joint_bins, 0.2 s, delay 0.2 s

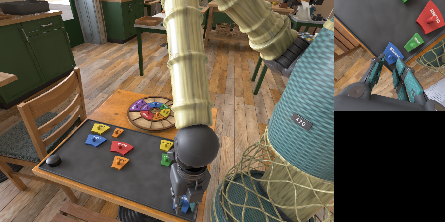R joints 128 11 43 117 -64 -44 -4, 600 34 809, 1 0 -100, -99 13 -1, 30. Torso joints 528. Base. Camera 742 228 1299, -30 -74 -61, -93 36 3

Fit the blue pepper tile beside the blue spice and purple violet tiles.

127 127 127 127 127 129 128 68 128 128 128 128
